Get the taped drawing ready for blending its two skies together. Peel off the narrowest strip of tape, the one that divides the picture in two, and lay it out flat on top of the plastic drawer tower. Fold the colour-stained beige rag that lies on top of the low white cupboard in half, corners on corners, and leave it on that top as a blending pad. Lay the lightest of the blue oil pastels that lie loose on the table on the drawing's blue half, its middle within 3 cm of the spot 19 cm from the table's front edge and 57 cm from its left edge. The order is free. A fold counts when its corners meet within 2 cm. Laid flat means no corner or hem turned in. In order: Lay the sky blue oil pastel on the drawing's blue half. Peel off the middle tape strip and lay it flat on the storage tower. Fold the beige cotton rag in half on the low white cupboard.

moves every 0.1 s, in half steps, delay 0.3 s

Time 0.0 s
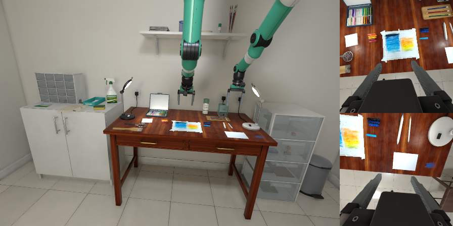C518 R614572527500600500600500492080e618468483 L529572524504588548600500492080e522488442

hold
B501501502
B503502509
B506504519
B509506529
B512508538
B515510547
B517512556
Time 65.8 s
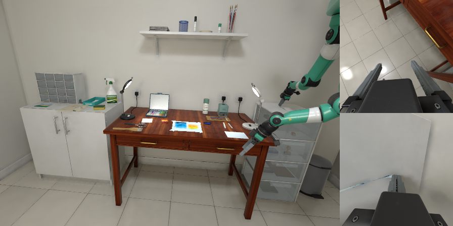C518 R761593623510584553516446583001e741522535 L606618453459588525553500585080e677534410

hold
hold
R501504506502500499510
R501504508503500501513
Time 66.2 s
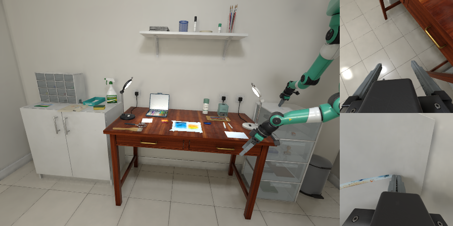C518 R761593624510585552516447584001e741521536 L606619453459588525553500585080e677534410

R501502513
R501504513502500499516
R501506508
R500508504
R501506506
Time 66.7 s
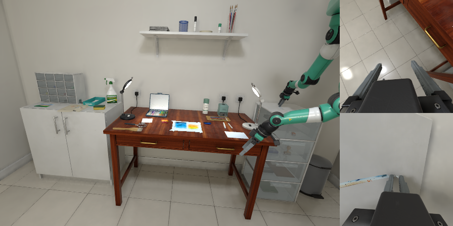C518 R762592626510584553516446583021e741520537 L607619454459588525553500585080e677534410

hold
hold
hold
hold
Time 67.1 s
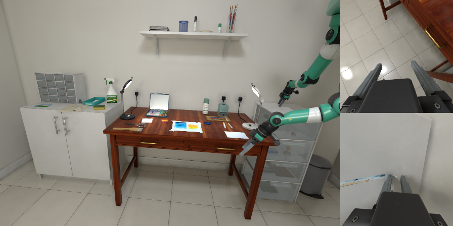C518 R762592626510585552516447584022e741520538 L606619453459588525553500585080e677534410

R499498503506500499500
R500490500510500498500
R499480492516500497500
R495472478520500496500
R492468460526500495500
R489466448533500495500
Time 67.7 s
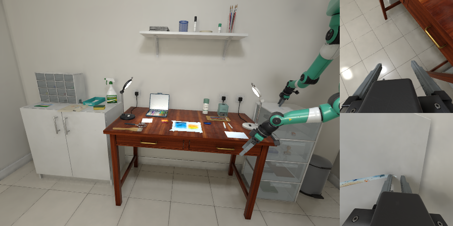C518 R762591626510583554515445582022e741521536 L606619454459588525553500585080e677534410

R487464438536500493500
R485464435536500493500
R483464431530500494500
R484466428523500497500
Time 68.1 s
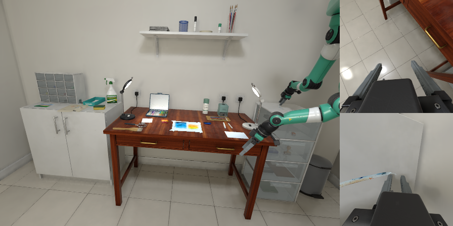C518 R760586620512575565514433573022e737530519 L606618454459588525552500585080e677534410

R484468426514500498500
R485470430513500499500
R489480450
hold
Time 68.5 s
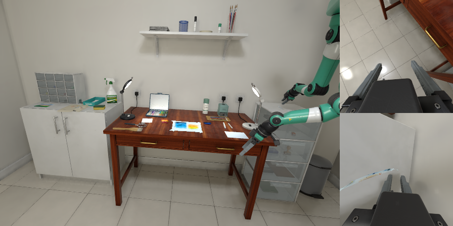C518 R758580609514563576512422562022e732534502 L606618454459588525552500585080e677534410

hold
R500498500
hold
hold
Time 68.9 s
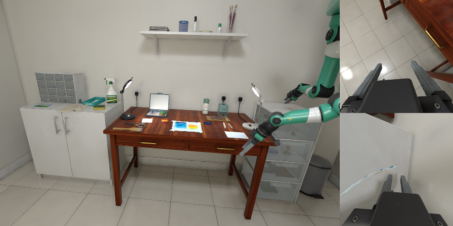C518 R756577601515560579511420559022e730534494 L606618454459588525553500585080e677534410

R504508524494500501478
R511516550489500500500
R515522574486500502500
R517524580484500503500
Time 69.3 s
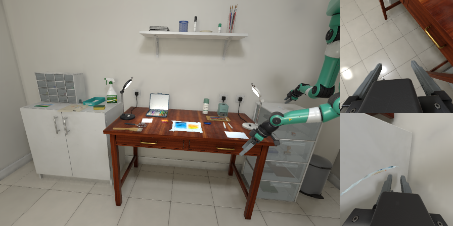C518 R756577602515560579511420559022e730534495 L606618453459588525553500585080e677534410

R515528576482500503500
R516528572482500503500
R513530562482500503500
R511530550479500502500
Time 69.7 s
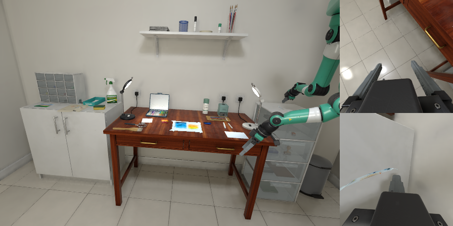C518 R759581614514567573512425565000e735533510 L606618454459588525553500585080e677534410

R507534543477500503500
R507534536476500504500
R506532528476500506500
R503528516478500505500
